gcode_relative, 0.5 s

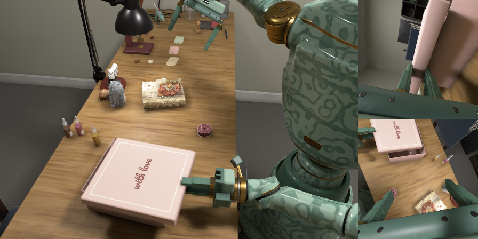R 354 -374 371, 55 -4 -84, 51 -77 37, 110. L 575 -103 116, 72 -69 -1, -1 0 -100, 24. Camera 867 258 746, -45 -61 -65, -80 60 -1

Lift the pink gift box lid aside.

T2 G91 G1 X36.1 Y57.6 Z21.4 A1.1 B1.1 C20.0 S0.0
